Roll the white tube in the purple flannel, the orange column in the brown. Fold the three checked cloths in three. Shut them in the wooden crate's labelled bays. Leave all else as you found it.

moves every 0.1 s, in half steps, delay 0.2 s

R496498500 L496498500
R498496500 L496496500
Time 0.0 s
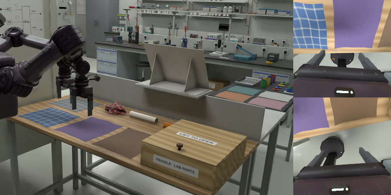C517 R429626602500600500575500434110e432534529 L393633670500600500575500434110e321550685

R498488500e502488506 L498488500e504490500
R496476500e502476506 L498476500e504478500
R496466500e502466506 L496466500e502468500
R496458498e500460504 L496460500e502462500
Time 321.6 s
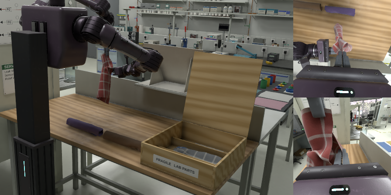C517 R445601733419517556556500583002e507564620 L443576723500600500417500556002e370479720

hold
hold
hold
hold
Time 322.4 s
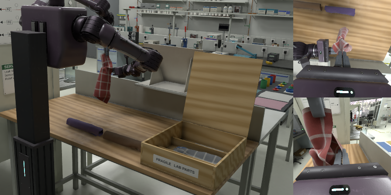C517 R444601733419517556556500583002e507564620 L443576724500600500417500556002e370479719

hold
R498498496
L498498496500500500514
hold
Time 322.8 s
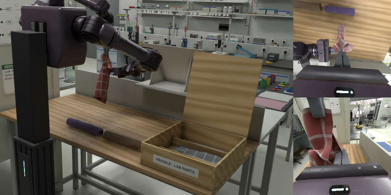C517 R444601734419517555556500583002e507564620 L443576725500600500417500556002e370479719

hold
hold
hold
hold
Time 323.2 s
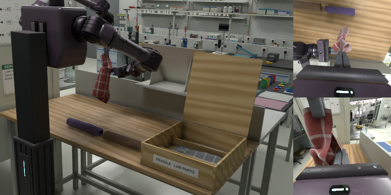C517 R444601734419517555556500583002e507564620 L443576724500600499417500556002e370479719

hold
hold
R498496498500500498500 L496498500
R502494494498500496500 L492496501500496498500
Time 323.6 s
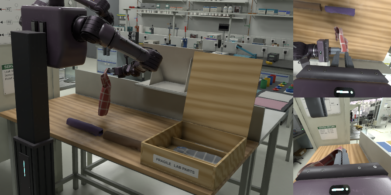C517 R444601734419517555556500583002e507564620 L443576724500600499417500556016e370479719

R509490491493500491500 L485496507498492496505
R513486485489502485500 L479494510494486494500
R518478479488502479500 L471494516493480491506
R524474474484500477500 L466494520491478489500
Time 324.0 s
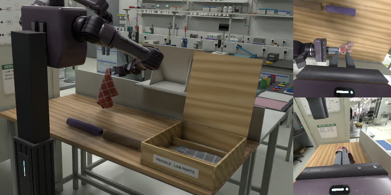C517 R446600732420523555557500582002e509562619 L441575726502600498415502553021e368479720

R526472472482500475500 L469498518489476489503
R524474474482502475500 L475506516487474491500
R524478476484500477500 L479514510485474491500
R522482478486500479500 L485520507485476491500e462544531
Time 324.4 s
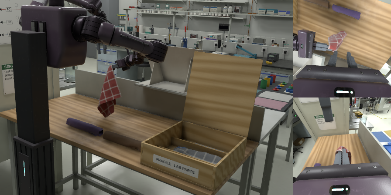C517 R452595727427544552558500582002e513552615 L435575730510599492408513536030e356482726

R520482477487500481500 L489524507483476491500e464552531
R520482479487500481500 L490528505481476491500
R520482477485498481500 L492530503481476491500
R518482477487498481500 L494530502481476491500
